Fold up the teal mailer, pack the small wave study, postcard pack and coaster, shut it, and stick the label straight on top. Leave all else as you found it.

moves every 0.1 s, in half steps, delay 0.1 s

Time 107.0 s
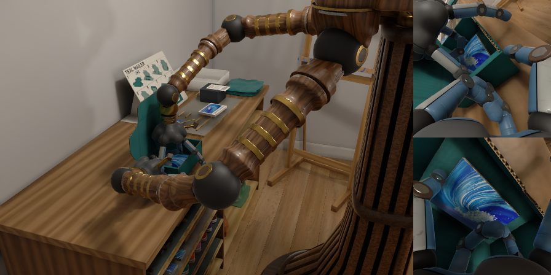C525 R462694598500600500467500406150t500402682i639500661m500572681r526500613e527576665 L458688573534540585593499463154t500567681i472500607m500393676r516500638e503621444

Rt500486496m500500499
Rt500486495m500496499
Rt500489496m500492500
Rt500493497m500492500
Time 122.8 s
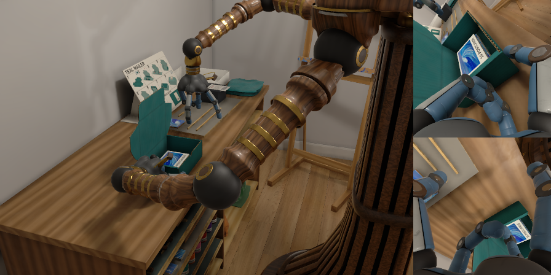C525 R483665659500600499482499402151t500404679i613500678m500575679r526500613e566552706 L458688573534540585593499463154t500567681i472500607m500393676r516500638e503622444

R484496558502464501500
R481496548500464500500
R481494544500464500500
R480496541502464501500
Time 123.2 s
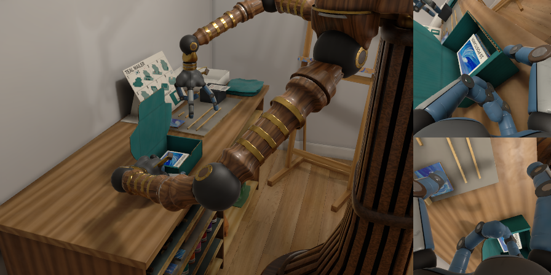C525 R479664672500600499510499400151t500404679i613500678m500575679r526500613e569553708 L458688573534540585593499463154t500567681i472500607m500393676r516500638e503622444

R477498536502462501500e482506491
R476496534502462501500e482508491
R476496534502464501500e484514492
R476498534502464501500e482518491
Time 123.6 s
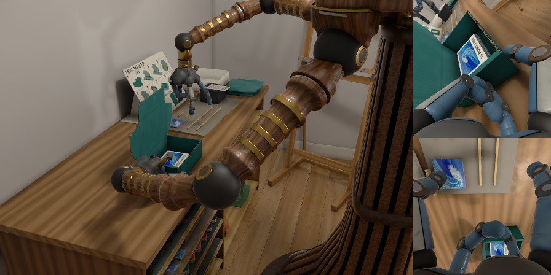C525 R473663680500600500538500407151t500404679i613500678m500575679r526500613e568555707 L458688573534540585593499463154t500567681i472500607m500393676r516500638e503621444

R476496534502464501500e483514489
R476494534501464503500e483512489 Le495500502
R476496534499464502500e482518491
R474494533500464500500e479512488
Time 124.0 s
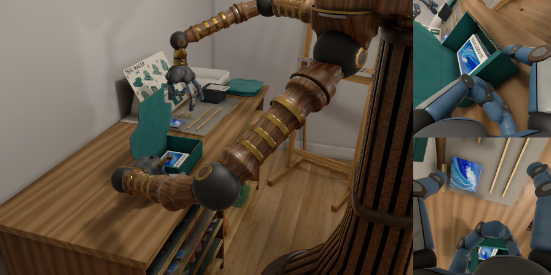C525 R468663688500600500562500421151t500404679i613500678m500575679r526500613e566557706 L458688573534540585593499463154t500567681i472500607m500393676r516500638e503622444

R477498532502462501500
R476496534502462501500
R476496534502464501500
R477496532501464503500
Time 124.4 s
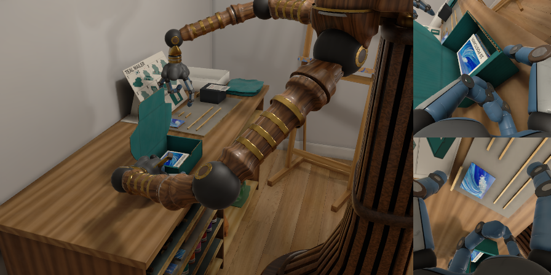C525 R462663695501600500582499442151t500404679i613500678m500575679r526500613e562560704 L458688573534540585593499463154t500567681i472500607m500393676r516500638e503621444

R479494531501466503500
R488496519502480501500
R498498506e485500490
hold
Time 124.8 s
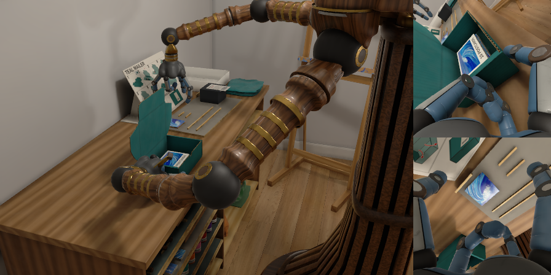C525 R458662700500600500591500460151t500404679i613500678m500575679r526500613e559562702 L458688573534540585593499463154t500567681i472500607m500393676r516500638e503621444

R503498499500500500500
hold
hold
hold
hold
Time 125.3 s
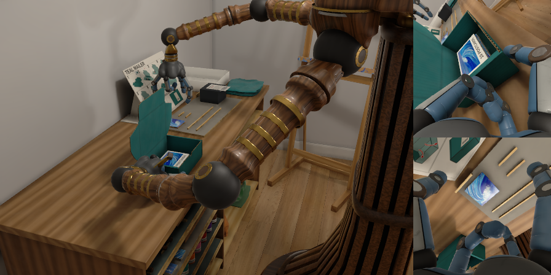C525 R458662700500600500592500460151t500404679i613500678m500575679r526500613e559562701 L458688573534540585593499463154t500567681i472500607m500393676r516500638e503621444

R503496499
R501496498
hold
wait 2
Rt500516502i497500501m500491500
